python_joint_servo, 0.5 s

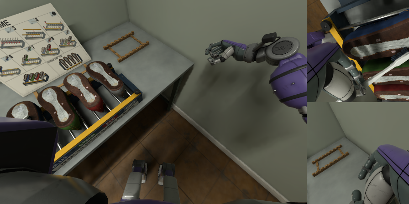R joints 53 50 -27 90 98 -53 20, 544 -182 192, -13 81 -57, 99 12 -5, 13, tips 17 27 107, 17 67 108, 6 44 74, -10 40 66. L joints -49 36 70 108 123 -91 130, 175 434 195, 79 -59 -18, 45 35 82, 0, tips 16 -38 124, 22 -52 125, 4 -52 125, -12 -52 121. Torso joints 468. Base. Head 6 63. Camera 132 6 536, 45 5 -89, 10 -100 0
right.servo_j([0.921, 0.869, -0.478, 1.565, 1.716, -0.929, 0.348])
right.gripper.move(0.013)
right.move_thumb(0.017, 0.027, 0.107)
right.move_index(0.017, 0.067, 0.108)
right.move_middle(0.006, 0.044, 0.074)
right.move_ring(-0.010, 0.040, 0.066)
left.servo_j([-0.860, 0.637, 1.213, 1.893, 2.147, -1.594, 2.263])
left.gripper.move(0.000)
left.move_thumb(0.016, -0.038, 0.124)
left.move_index(0.022, -0.052, 0.125)
left.move_middle(0.004, -0.052, 0.125)
left.move_ring(-0.012, -0.052, 0.121)
torso.move(0.468)
base.move(0.000, 0.000, 0.000)
head.move(0.100, 1.099)

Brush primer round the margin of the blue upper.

left.servo_j([-0.866, 0.459, 1.217, 2.046, 2.096, -1.622, 2.263])
left.move_thumb(0.018, -0.073, 0.105)
left.move_index(0.019, -0.031, 0.114)
left.move_middle(0.004, -0.044, 0.120)
left.move_ring(-0.012, -0.046, 0.119)
head.move(0.100, 1.098)
